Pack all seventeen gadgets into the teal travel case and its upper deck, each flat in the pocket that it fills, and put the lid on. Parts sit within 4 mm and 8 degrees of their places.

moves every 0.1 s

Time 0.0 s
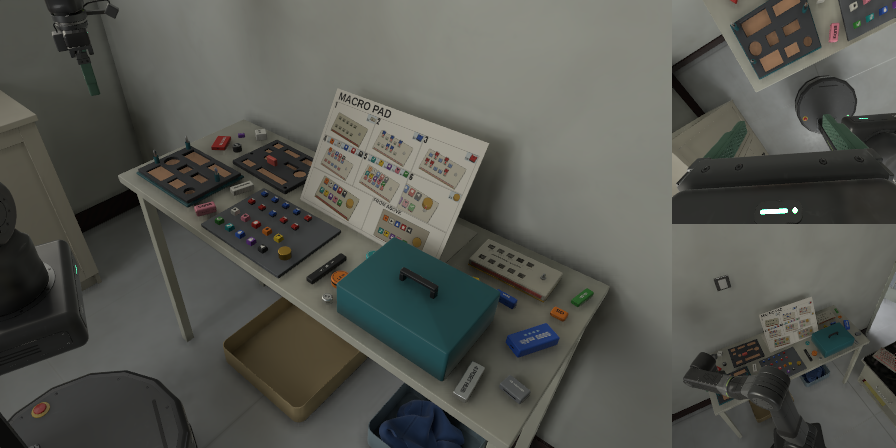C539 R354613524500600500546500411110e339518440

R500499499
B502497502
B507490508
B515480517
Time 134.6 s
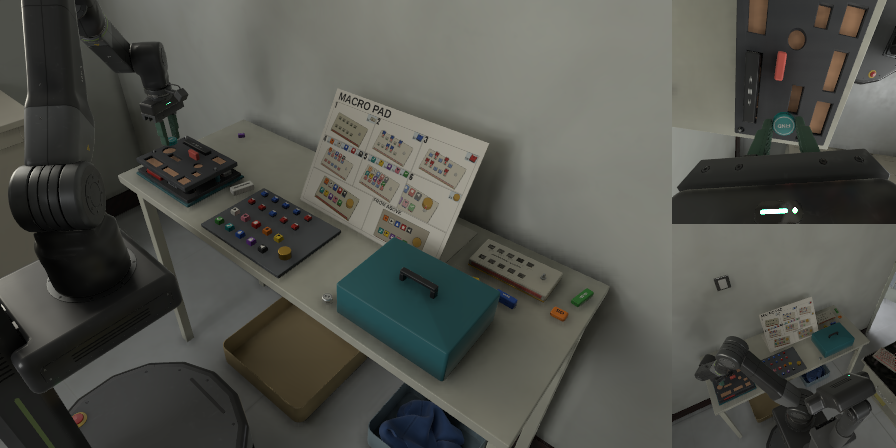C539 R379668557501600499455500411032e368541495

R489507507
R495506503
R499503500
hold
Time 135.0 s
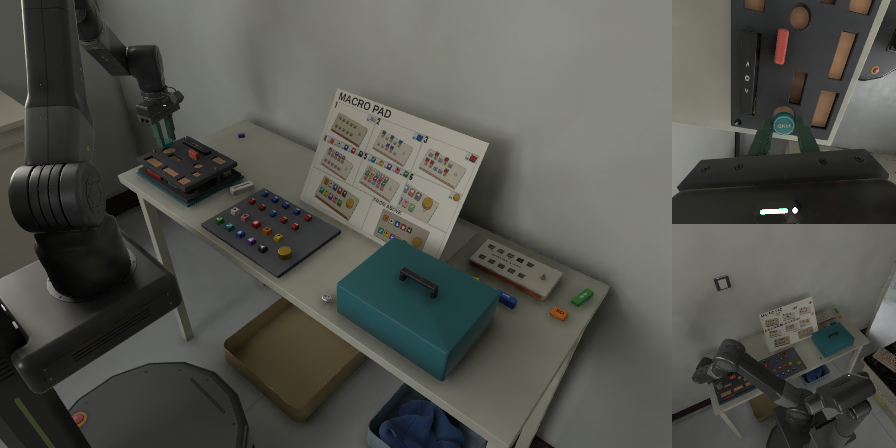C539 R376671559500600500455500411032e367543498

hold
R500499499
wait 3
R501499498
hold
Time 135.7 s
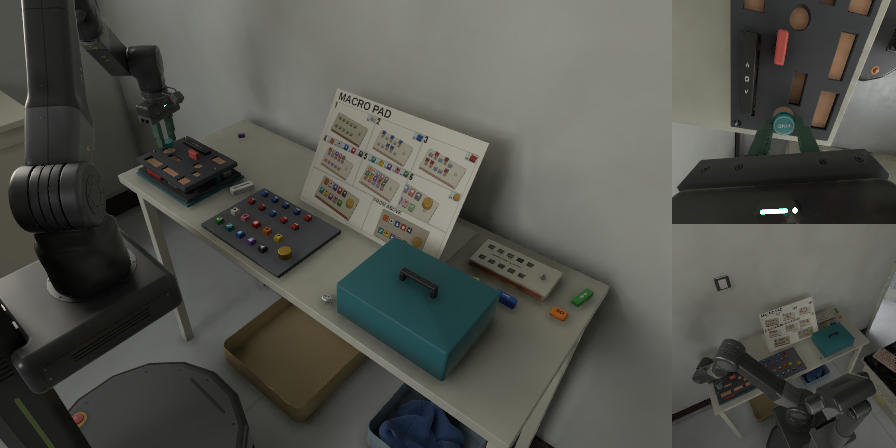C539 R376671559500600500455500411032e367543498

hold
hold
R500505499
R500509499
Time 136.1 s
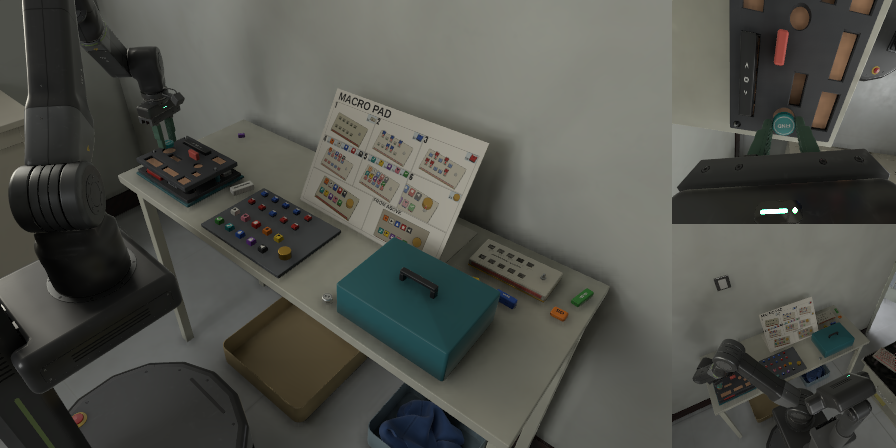C539 R376672559500600500455500411032e367544498

R500510499
R500507499
R500505499
R500503499
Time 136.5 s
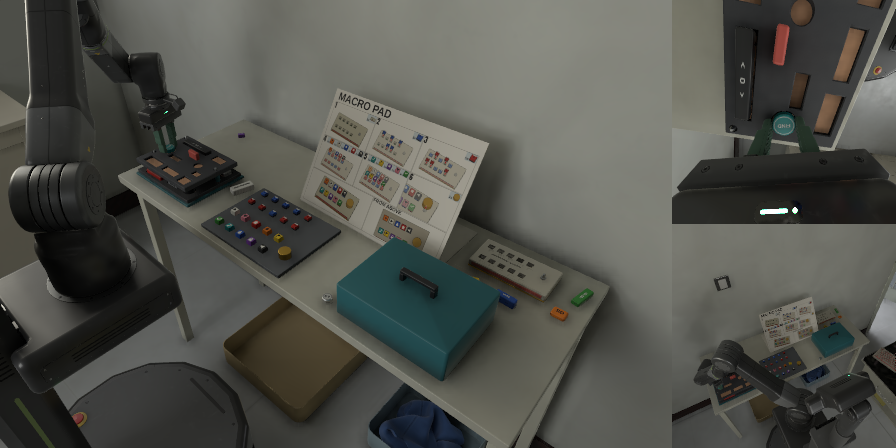C539 R376676559500600500455500411032e367546500

R501502499
R501501499
R500500499
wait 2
R500499499500500500510
R500499499500500500508
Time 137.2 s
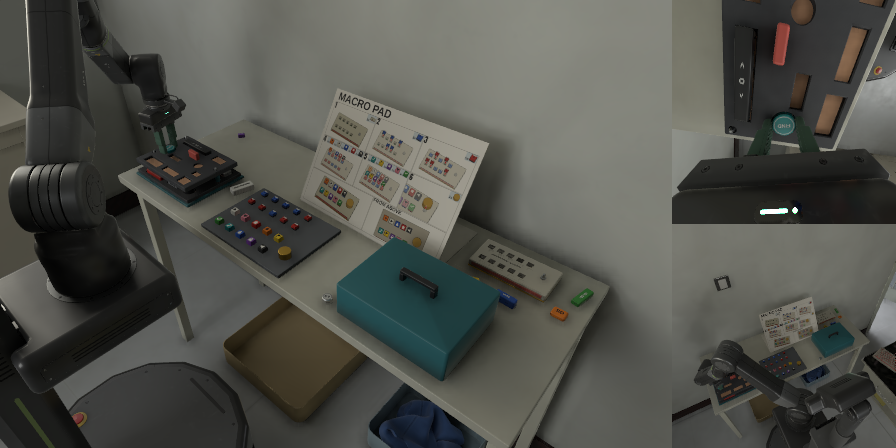C539 R376676559500600500455500411032e367546501

hold
hold
hold
hold
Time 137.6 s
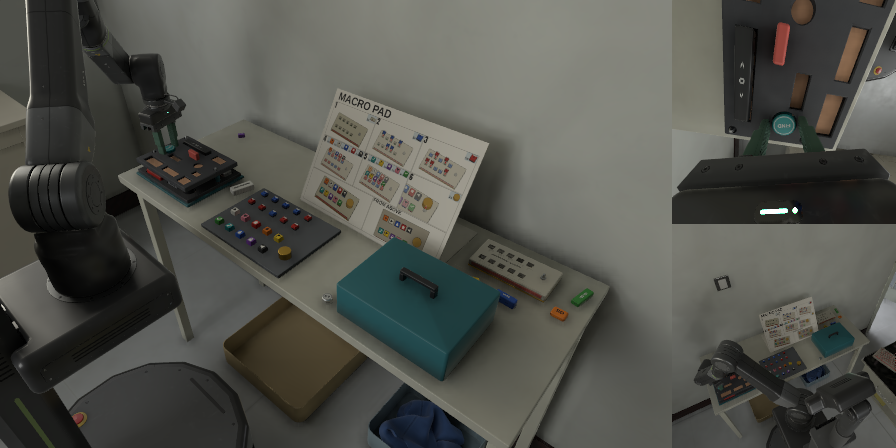C539 R376676559500600500455500411040e367546501

R501495498
R503488496
R509483488
R518483477501499500500
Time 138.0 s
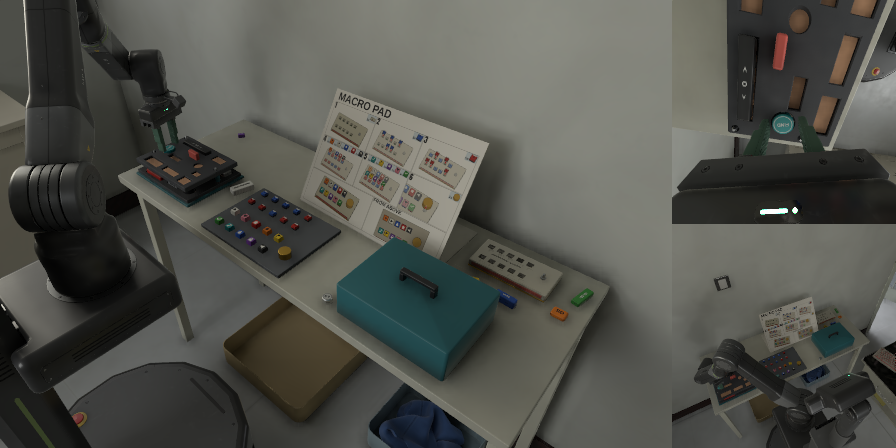C539 R378672557500600500455500411040e368543497

R527486467500498500496
R533491461500497500500
R535496458
R536498457500498500500
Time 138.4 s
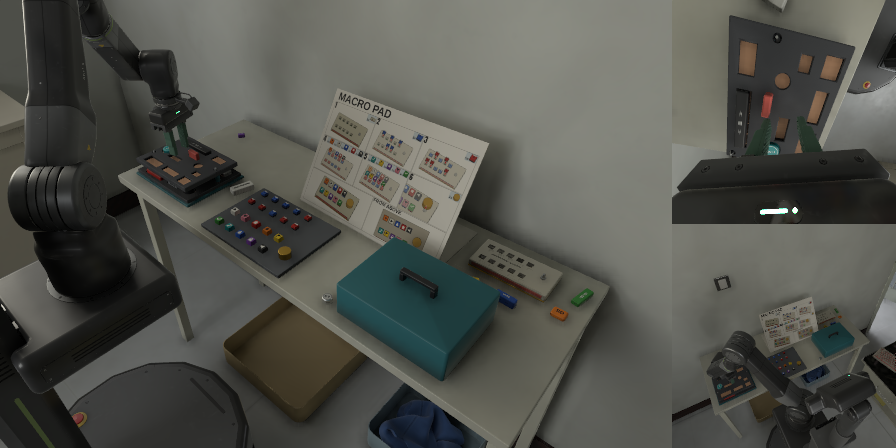C539 R391668542500600500458500409036e375535488

R536500457500497500500
R536501457
R536502457499498500500
R536502457499498500500
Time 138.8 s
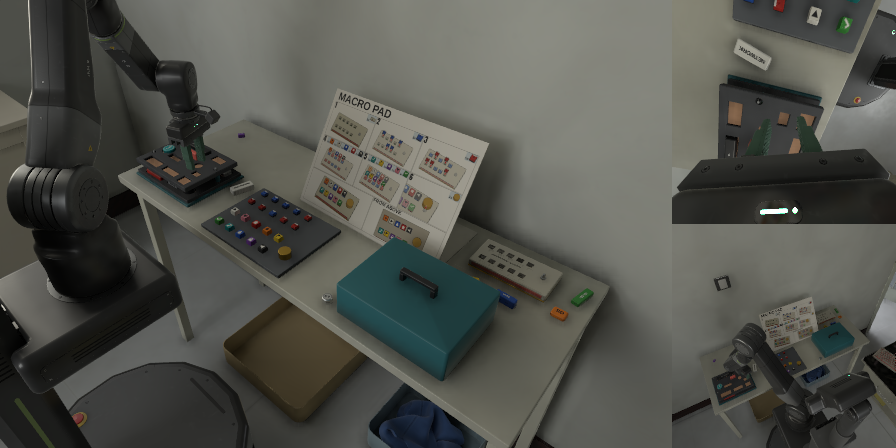C539 R406669524499600500461500408036e384531481

R535503457500497499500
R535503457500497499500
R536503457
R536503458500498500500
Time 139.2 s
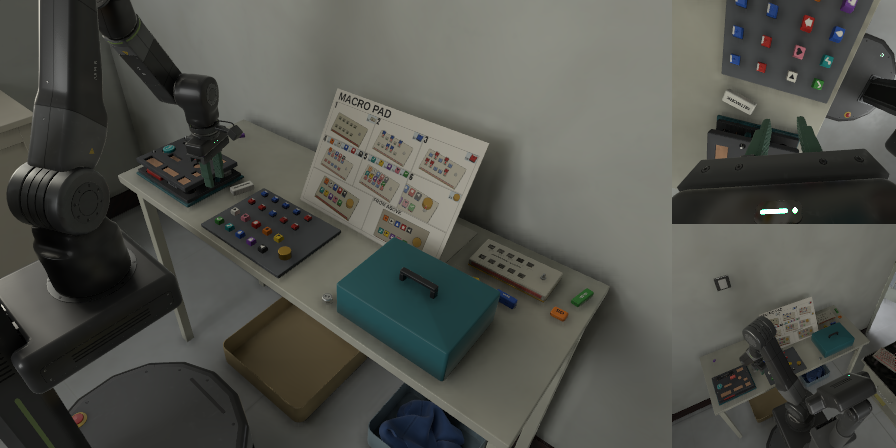C539 R422670506500600500465500406036e394529475

R536503458500498500500
R536503457499498499500
R536503458499497499500
R535503458
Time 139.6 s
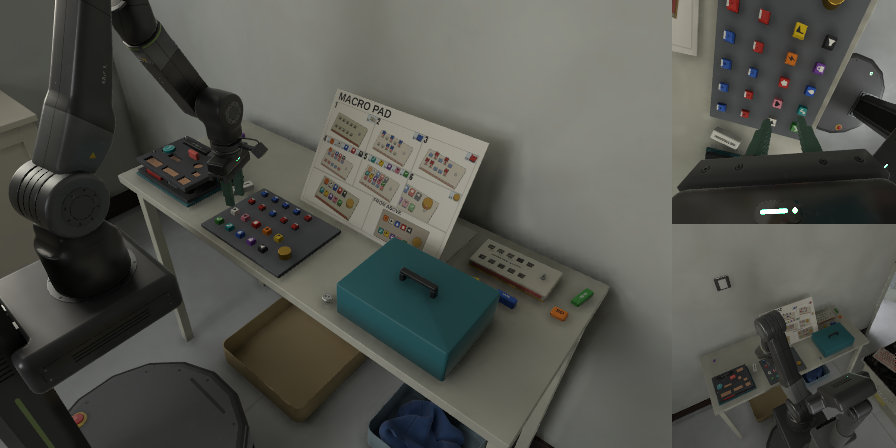C539 R437672488499600500468500405036e405529469

R536503458500498499500
R536503458500498499500
R536504457500497499500
R536504458
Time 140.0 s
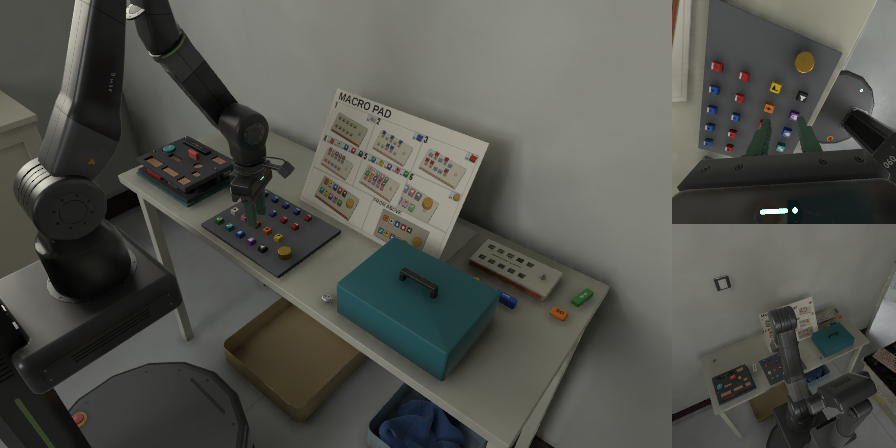C539 R452673470500600501471501404036e417530461

R536503458499498500500
R536503458499497500500
R536503458
R536503458499498499500
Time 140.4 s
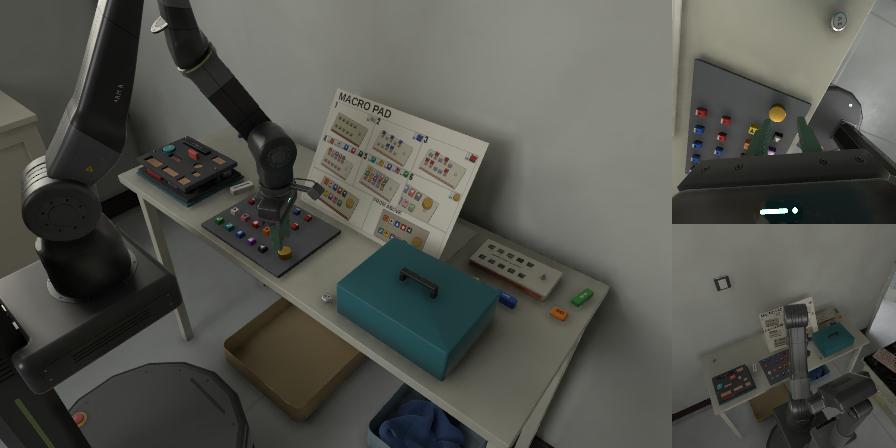C539 R467675452499600501475501403036e429532451

R536503458499498499500
R535504459499498499500
R532505463499498500500
R528505468499498500500
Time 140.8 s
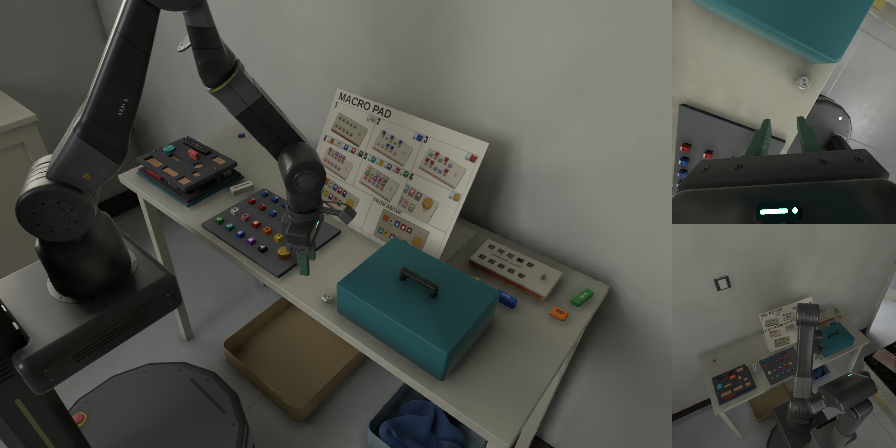C539 R482677435499600500478500403036e439537441

R523505473500498499500
R517506479
R512506486
R506506493499499500500
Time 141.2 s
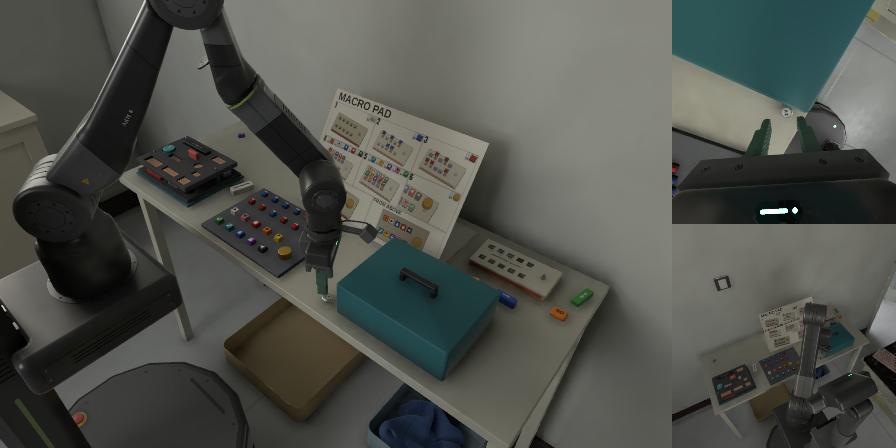C539 R490680426500600501479501402036e445541435

R503504497
hold
hold
hold
hold
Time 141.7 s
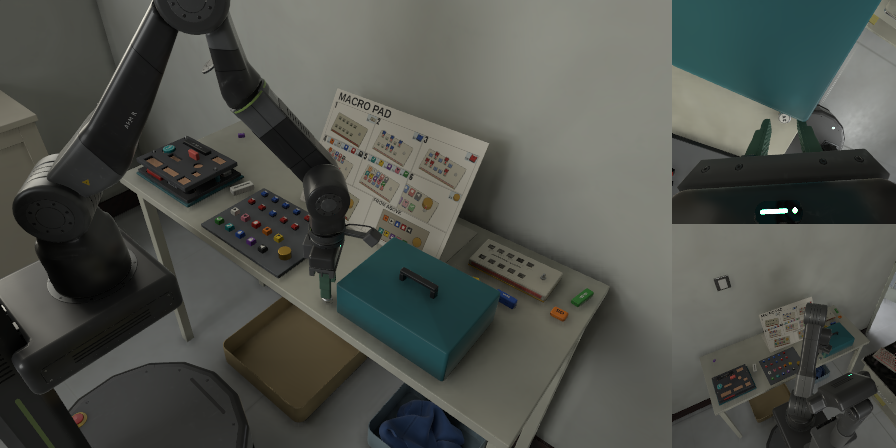C539 R491681425500600500480500402036e447542435

hold
R497499501
hold
hold
hold
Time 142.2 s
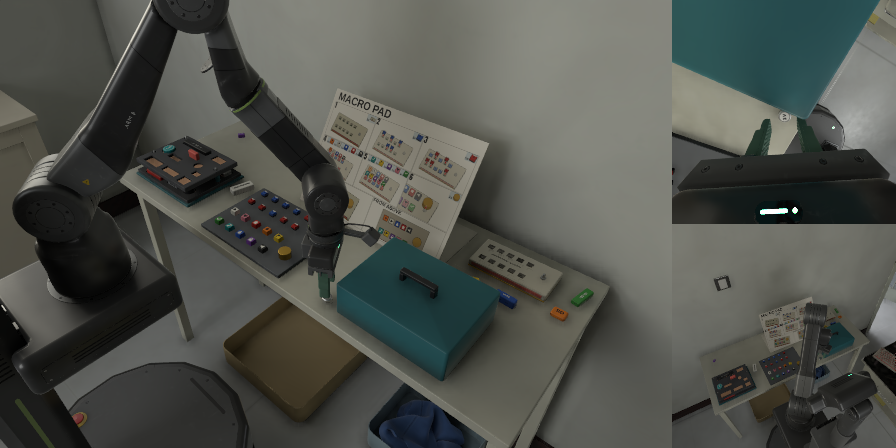C539 R491681425500600500480500402036e446542435

R499507500
R498514500
R498515500
R498512500
